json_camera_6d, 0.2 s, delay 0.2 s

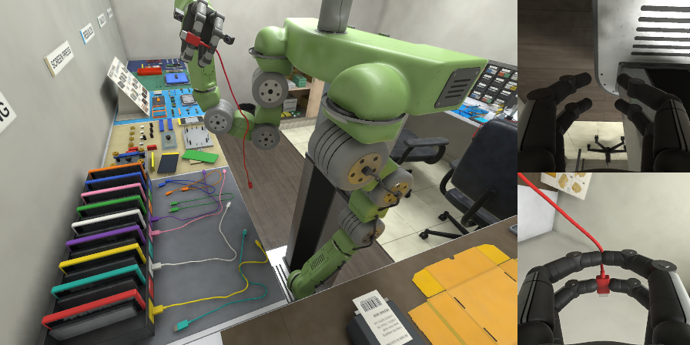R -105 -246 447, 26 73 -63, 49 -67 -56, 0, tips 18 -7 130, 18 4 131, -18 13 130, -18 -15 129. L 196 559 965, 21 70 68, -35 -60 72, 30, tips 18 23 147, 18 -23 147, -18 -23 147, -18 23 147. Base. Camera 1495, 4 -78 -63
{"right": {"position": [-0.105, -0.246, 0.447], "rotation": [0.833, 0.160, 0.530, 0.487, -0.667, -0.564], "gripper": 0.000, "thumb": [0.018, -0.007, 0.130], "index": [0.018, 0.004, 0.131], "middle": [-0.018, 0.013, 0.130], "ring": [-0.018, -0.015, 0.129]}, "left": {"position": [0.196, 0.559, 0.965], "rotation": [-0.914, 0.389, -0.116, -0.347, -0.601, 0.720], "gripper": 0.030, "thumb": [0.018, 0.023, 0.147], "index": [0.018, -0.023, 0.147], "middle": [-0.018, -0.023, 0.147], "ring": [-0.018, 0.023, 0.147]}, "base": [0.000, 0.000, 0.000]}

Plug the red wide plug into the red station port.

{"right": {"position": [-0.105, -0.246, 0.447], "rotation": [0.833, 0.160, 0.530, 0.487, -0.667, -0.564], "gripper": 0.000, "thumb": [0.019, 0.010, 0.117], "index": [0.018, -0.021, 0.109], "middle": [-0.018, -0.012, 0.112], "ring": [-0.018, 0.010, 0.112]}, "left": {"position": [0.196, 0.559, 0.965], "rotation": [-0.914, 0.389, -0.116, -0.347, -0.601, 0.720], "gripper": 0.030, "thumb": [0.018, 0.023, 0.146], "index": [0.018, -0.023, 0.147], "middle": [-0.018, -0.023, 0.147], "ring": [-0.018, 0.023, 0.147]}, "base": [0.000, 0.000, 0.000]}
